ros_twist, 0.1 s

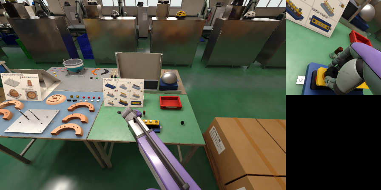R 605 354 114, 0 2 -100, 96 -28 -1, 19, tips 15 30 121, 22 64 123, 3 66 123, -12 60 120, -27 62 108. Base. Camera 39 188 894, 74 13 -66, 17 -98 0

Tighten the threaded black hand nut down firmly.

twist: {linear: {x: -0.002, y: -0.004, z: -0.002}, angular: {x: -0.03, y: -0.02, z: -0.76}}
gripper: {position: 0.005}
thumb: {thumb_x: 0.000, thumb_y: 0.000, thumb_z: 0.000}
index: {index_x: 0.000, index_y: 0.000, index_z: 0.000}
middle: {middle_x: 0.000, middle_y: 0.000, middle_z: 0.000}
ring: {ring_x: 0.000, ring_y: 0.000, ring_z: 0.000}
little: {little_x: 0.000, little_y: 0.000, little_z: 0.000}
cmd_vel: {linear: {x: 0.000, y: 0.000}, angular: {z: 0.00}}
